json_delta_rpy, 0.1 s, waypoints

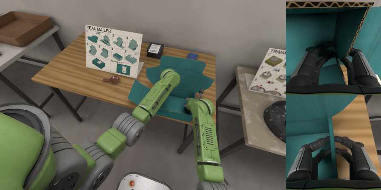R 612 -124 823, 64 -1 -77, -2 -100 0, 5, tips 18 -13 144, 18 8 143, -18 10 143, -18 -10 143. L 580 103 796, 7 26 -96, 2 97 26, 0, tips 18 9 147, 18 -4 144, -18 -3 144, -18 11 147. Base. Camera 98 22 1501, 57 19 -80, 31 -95 0

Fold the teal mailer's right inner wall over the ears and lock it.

{"right": {"position": {"x": 13.4, "y": -1.4, "z": -3.6}, "rotation": {"roll": -0.1, "pitch": 0.3, "yaw": -0.2}, "grip": 0.00, "thumb": {"thumb_x": 0.0, "thumb_y": 6.7, "thumb_z": -2.8}, "index": {"index_x": 0.0, "index_y": -7.2, "index_z": -3.4}, "middle": {"middle_x": 0.0, "middle_y": -8.9, "middle_z": -3.1}, "ring": {"ring_x": 0.0, "ring_y": 11.3, "ring_z": -4.0}}, "left": {"position": {"x": 11.1, "y": 2.1, "z": -9.5}, "rotation": {"roll": 0.1, "pitch": 0.2, "yaw": -0.4}, "thumb": {"thumb_x": 0.0, "thumb_y": -16.0, "thumb_z": -7.6}, "index": {"index_x": 0.0, "index_y": 17.3, "index_z": -8.5}, "middle": {"middle_x": 0.0, "middle_y": 17.6, "middle_z": -9.1}, "ring": {"ring_x": 0.0, "ring_y": -25.1, "ring_z": -12.7}}, "base": {"forward": -0.2, "left": 0.0, "turn_left": 0.0}}
